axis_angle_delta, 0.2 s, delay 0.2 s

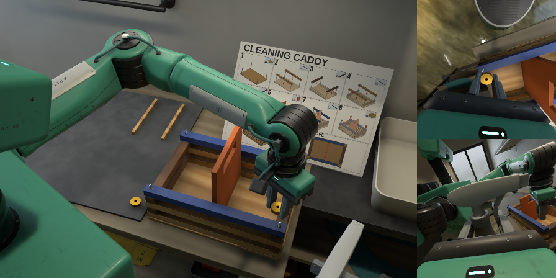R 310 -321 313, -12 99 -1, 98 12 -17, 51. L 493 -165 172, -1 0 -100, 17 99 0, 25. Base. Camera 25 -390 818, 56 49 -67, 65 -76 -2

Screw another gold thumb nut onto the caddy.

right position: 0.0 0.1 0.1; rotation: -0.53 0.85 0.03 0.2; gripper: 4.6
left position: -0.2 -1.1 -2.2; rotation: 0.00 0.00 1.00 17.4; gripper: 0.0
base: 0.0 0.0 0.0
